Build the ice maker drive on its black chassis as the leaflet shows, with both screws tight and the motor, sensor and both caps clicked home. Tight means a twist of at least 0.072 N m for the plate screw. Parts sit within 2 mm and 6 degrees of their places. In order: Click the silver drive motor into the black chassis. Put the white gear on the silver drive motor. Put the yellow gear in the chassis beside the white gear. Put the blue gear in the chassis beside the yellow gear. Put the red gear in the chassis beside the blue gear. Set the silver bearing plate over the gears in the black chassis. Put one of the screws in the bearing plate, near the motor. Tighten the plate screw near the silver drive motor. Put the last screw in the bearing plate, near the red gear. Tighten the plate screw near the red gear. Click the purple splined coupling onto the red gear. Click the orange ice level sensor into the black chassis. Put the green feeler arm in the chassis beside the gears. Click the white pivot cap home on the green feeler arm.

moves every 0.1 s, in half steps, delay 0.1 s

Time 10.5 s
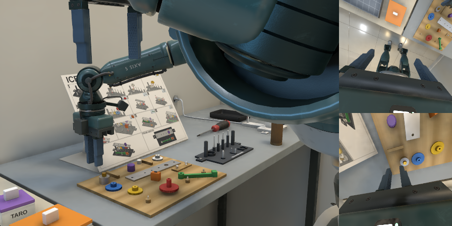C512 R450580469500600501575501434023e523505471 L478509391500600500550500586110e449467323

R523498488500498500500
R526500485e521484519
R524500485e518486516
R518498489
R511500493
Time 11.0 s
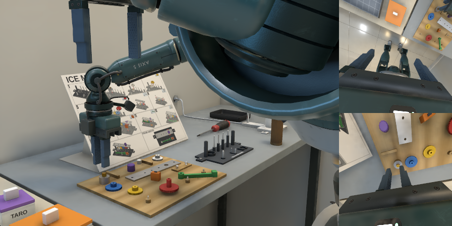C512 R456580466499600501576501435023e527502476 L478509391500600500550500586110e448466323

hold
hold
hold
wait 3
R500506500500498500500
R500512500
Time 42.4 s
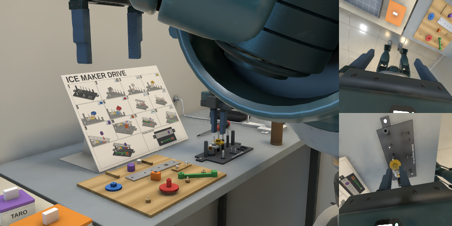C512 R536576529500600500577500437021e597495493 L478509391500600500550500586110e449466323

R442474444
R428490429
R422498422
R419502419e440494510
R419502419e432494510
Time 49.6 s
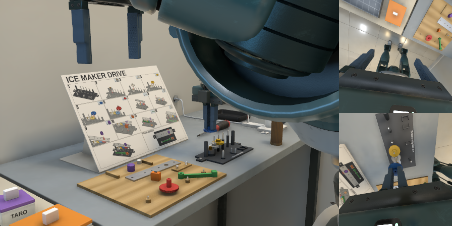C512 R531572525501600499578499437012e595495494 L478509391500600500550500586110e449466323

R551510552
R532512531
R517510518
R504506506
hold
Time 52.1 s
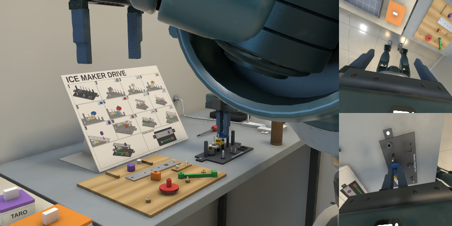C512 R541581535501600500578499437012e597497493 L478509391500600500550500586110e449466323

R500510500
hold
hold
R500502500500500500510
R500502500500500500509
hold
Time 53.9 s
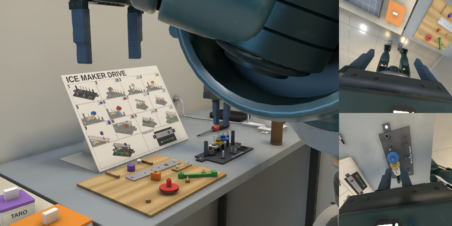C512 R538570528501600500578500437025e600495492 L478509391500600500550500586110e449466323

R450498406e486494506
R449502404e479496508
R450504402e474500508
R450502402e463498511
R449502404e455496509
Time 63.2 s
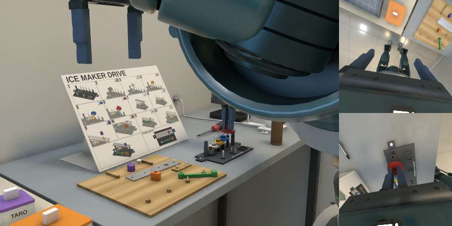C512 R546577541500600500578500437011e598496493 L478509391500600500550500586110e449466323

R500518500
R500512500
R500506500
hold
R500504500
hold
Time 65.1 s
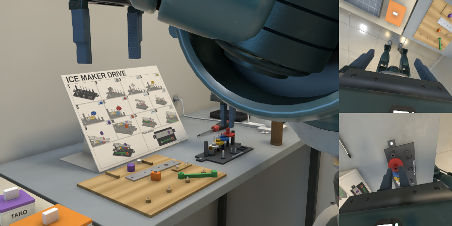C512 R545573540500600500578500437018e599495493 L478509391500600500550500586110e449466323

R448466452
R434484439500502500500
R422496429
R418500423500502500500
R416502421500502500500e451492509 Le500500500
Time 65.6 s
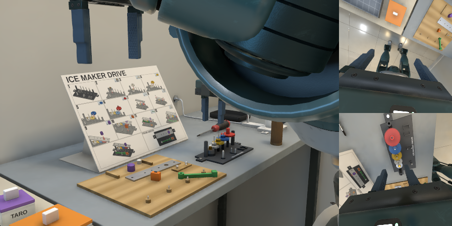C512 R530567525500600500577500436049e596494493 L478509391500600500550500586110e449466323

R416504421500504500500
R416502422
R416502422
R416502422500502500500
R416504422
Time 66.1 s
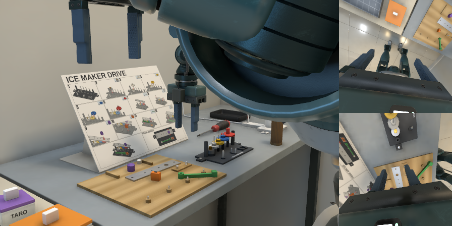C512 R508568505500600501575500434049e582493496 L478509391500600500550500586110e449466323

R419506426500502500500
R427510432e425502493
R442526446499502502500e436504490
R458540461499502502500
R478550478
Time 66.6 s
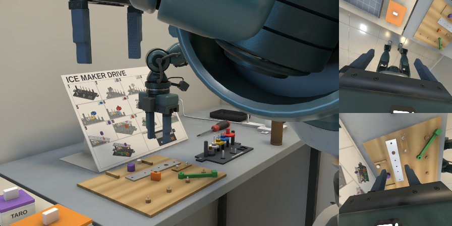C512 R490572488500600501574500433049e562494494 L478509391500600500550500586110e449466323

R490550491
R499540497
R500528500500500500500
hold
hold
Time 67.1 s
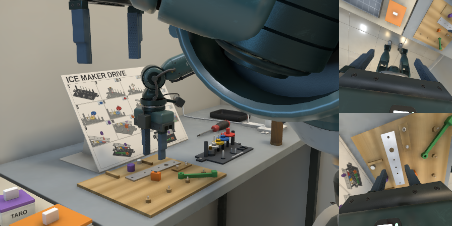C512 R488582486500600501574500432049e557498493 L478509391500600500550500586110e449466323

R501500503
hold
R500500500
hold
hold
R500500500
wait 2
R500508500
R500516500
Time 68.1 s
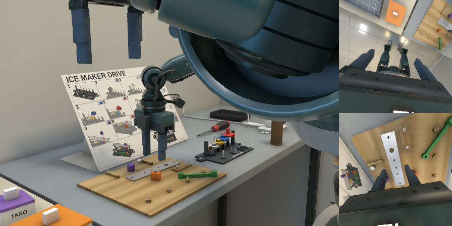C512 R488582486500600501574500432049e557499493 L478509391500600500550500586110e449466323

R500526500
R500534500
R500534500
R500530500
R498518499
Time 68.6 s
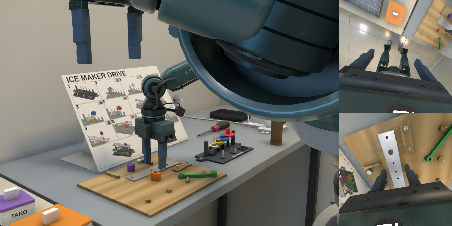C512 R488589486500600500574500433049e556502492 L478509391500600500550500586110e449466323

R500510500
hold
hold
R500500500500500500460
R500500500500500500460
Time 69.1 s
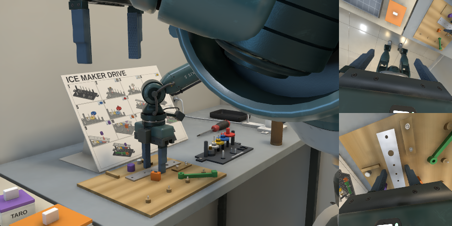C512 R488591486500600500574500433049e555503491 L478509391500600500550500586110e449466323

R500500500500500500460
R500500500500500500461
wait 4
R500496500
R500490500
R500476500
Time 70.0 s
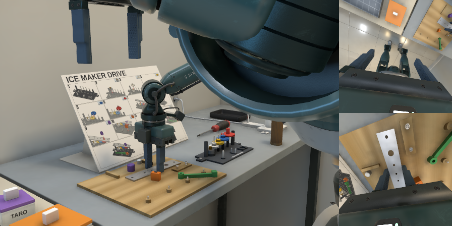C512 R488591486500600500574500433035e555503491 L478509391500600500550500586110e449466323

R500460500
R502442501
R503430503
R515434513
R529446526
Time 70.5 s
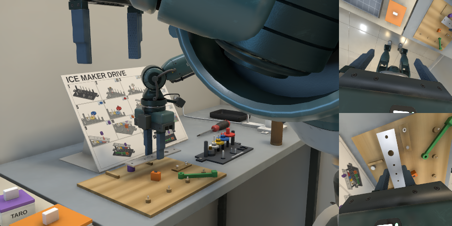C512 R488580486500600501574500432035e558498493 L478509391500600500550500586110e449466323

R549464543500498500500e557478512
R566480557e567484513
R577494567498498499500
R580500572498498499500
R581500574500496500500
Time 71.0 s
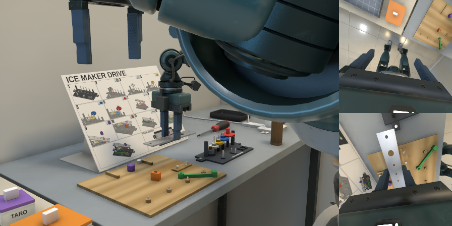C512 R501571498500600500575500433035e573494495 L478509391500600500550500586110e449466323

R583500575
R583500575501498498500
R584500573501498498500
R582500573
R579502569500498500500
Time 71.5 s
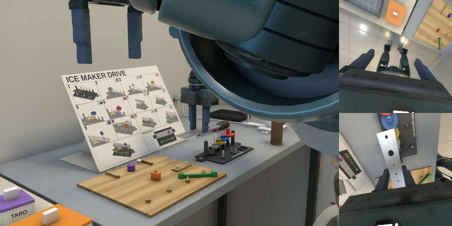C512 R522572517500600500576500435035e591495495 L478509391500600500550500586110e449466323

R565506559500498500500
R552510546
R533512529
R516510516500498500500
R504506506
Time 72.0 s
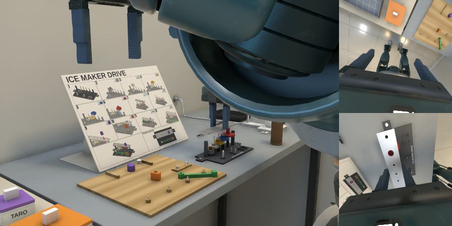C512 R538573531500600500577499436035e598496493 L478509391500600500550500586110e449466323

R502502501
hold
hold
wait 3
R498502499502500501500
R498506499
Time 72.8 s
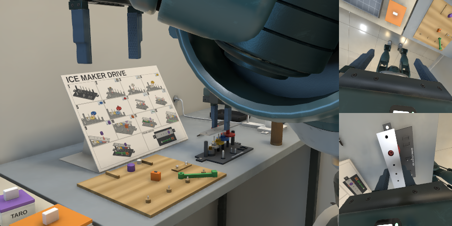C512 R538574532500600500578499437035e598496493 L478509391500600500550500586110e449466323

R500508500
R500510500
R500508500
R500506500
hold
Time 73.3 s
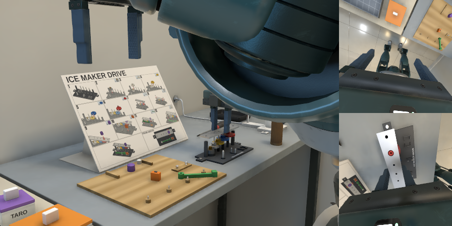C512 R538576532500600500578500437035e598496493 L478509391500600500550500586110e449466323

hold
hold
R500504500
R500510500
R500514500
R500514500
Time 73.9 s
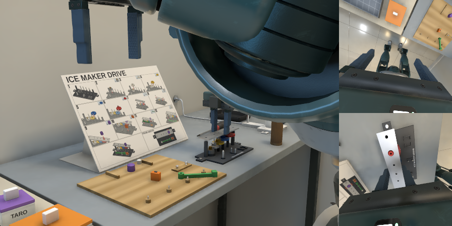C512 R538578532500600500578500437035e598496493 L478509391500600500550500586110e449466323

R500510500
R500506500
hold
hold
R500504500500500500510
R500504500500500500507
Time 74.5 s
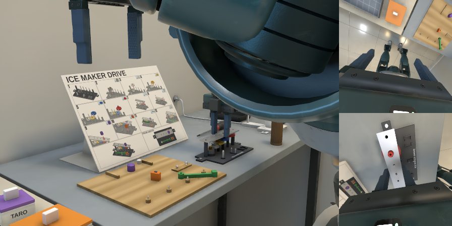C512 R538580532500600500578500437035e597497493 L478509391500600500550500586110e449466323

hold
hold
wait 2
R500494500
R500486500
R498472499
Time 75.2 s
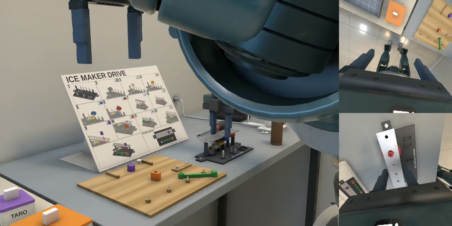C512 R538579532500600500578500437042e597497493 L478509391500600500550500586110e449466323

R497458497500496500500
R490452486500488500500
R479454472500476500480e508486501
R466468455500460500500e499488502
R454482441500446500500e490492505
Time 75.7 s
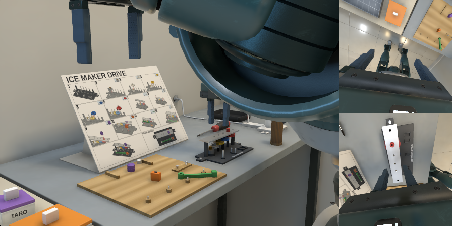C512 R535569528500600501585500447035e599495493 L478509391500600500550500586110e449466323

R445496430500436500500e479498506
R438500423500432500500e470498509
R439504422500430500500e463498509
R437504421500428500500e456498507
R438504423498430499500e448496506
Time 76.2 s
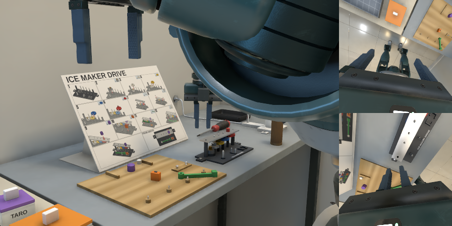C512 R521568509500600501600500503022e594494494 L478509391500600500550500586110e449466323

R438504423498432499500
R442506427500434500500
R448512433500440500500
R460526447500454500500
R472540464499468502500
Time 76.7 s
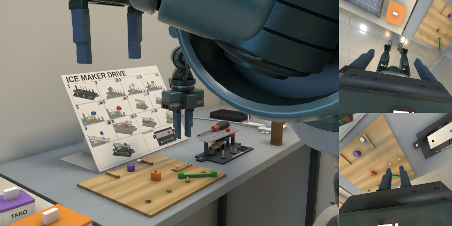C512 R506570490500600500582500558022e580493496 L478509391500600500550500586110e449466323

R487550483499482502500
R494550494
R498540499
R500526500
R502512501
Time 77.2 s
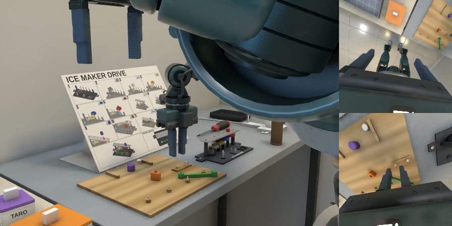C512 R503581487499600500575501566022e573497495 L478509391500600500550500586110e449466323

hold
hold
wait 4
R500506500
R498514499
R498524499501498498500
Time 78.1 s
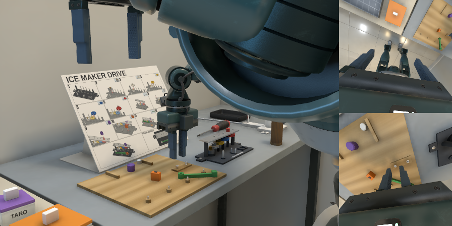C512 R504583487499600500575501566022e573498495 L478509391500600500550500586110e449466323

R498528499
R500528500
R502522501
R499514502
R500508500
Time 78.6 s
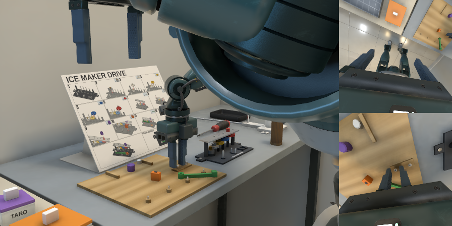C512 R504589487500600500574500567022e571501495 L478509391500600500550500586110e449466323

hold
hold
R500500500500500500478
hold
hold
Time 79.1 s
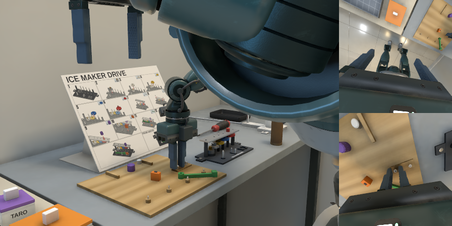C512 R504590487500600500574500567013e570501495 L478509391500600500550500586110e449466323

hold
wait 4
R500496500
R500492500e502492501
R500478500e506484502
R500464500
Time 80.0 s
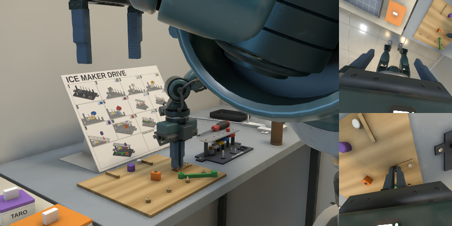C512 R503589487500600500574500567008e571501495 L478509391500600500550500586110e449466323

R500446500
R501436503498500499500
R509436511
R519444525
R534462545500498500500
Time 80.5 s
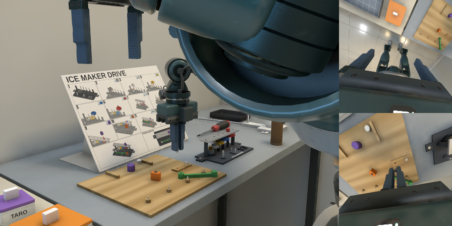C512 R504576488500600500574500567008e575495496 L478509391500600500550500586110e449466323

R547478561
R556490573500498500500
R561498578
R559504578501498498500
R553510570
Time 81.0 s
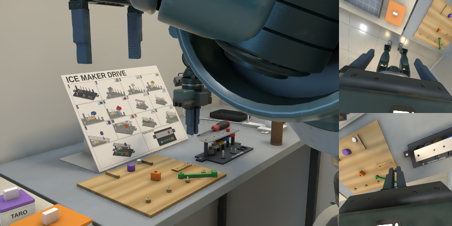C512 R516570503500600499573501568008e588494495 L478509391500600500550500586110e449466323

R541516555502498501500
R530522539502498501500
R517524520
R504520508
R500510500e495496503
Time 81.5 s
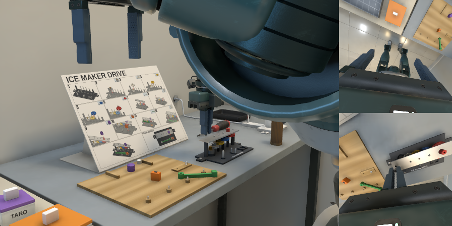C512 R526574516500600500572500569008e594496494 L478509391500600500550500586110e449466323

hold
hold
hold
hold
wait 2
R500502500500488500500
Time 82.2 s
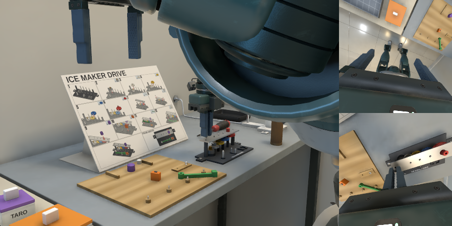C512 R526575516500600500572500569008e593495494 L478509391500600500550500586110e449466323

R500504500500474500500
R498504499500462500500
R500506500500458500500
R500506500500470500500
R500508500500486500500
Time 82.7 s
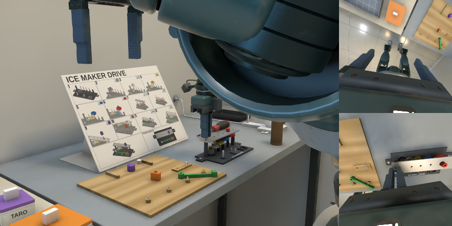C512 R526577516500600500551500586008e593495494 L478509391500600500550500586110e449466323

R499508502
R500508500
R500506500
R500504500
hold
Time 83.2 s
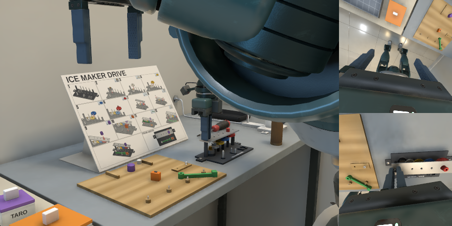C512 R526578516500600500548500587008e592496494 L478509391500600500550500586110e449466323

R500502500
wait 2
R500502500500544500500
R500502500500590500500
R500502500500614500500
R500502500500616500500e495496503
R500502500500616500500
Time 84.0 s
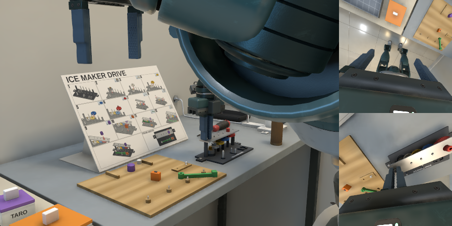C512 R526578516500600500585500553008e592496494 L478509391500600500550500586110e449466323

R500502500500616500500
R500502500500614500500
R500502500500616500500
R500502500500616500500
R500502500500616500500e495496503
